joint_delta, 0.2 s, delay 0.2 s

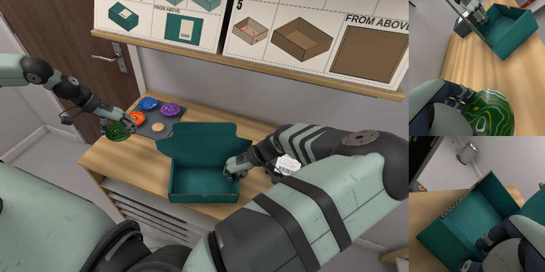R joints 116 42 28 95 20 -45 -137, 433 -229 48, 0 -1 -100, -34 94 -1, 5, tips 12 27 104, 16 44 106, 4 45 105, -10 46 103. L joints 116 66 58 124 42 -8 -90, 412 190 123, -5 0 -100, -50 86 2, 81, tips 12 12 103, 17 -90 104, 3 -89 105, -10 -86 102. Torso joints 783. Base. Camera 80 -249 645, 62 23 -75, 37 -93 2

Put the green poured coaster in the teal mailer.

R504562526560491599606495t503520492i501485494m500495498r500496498 L500500500500500500500493t501491503i500506502m500502501r499502501 B500500500
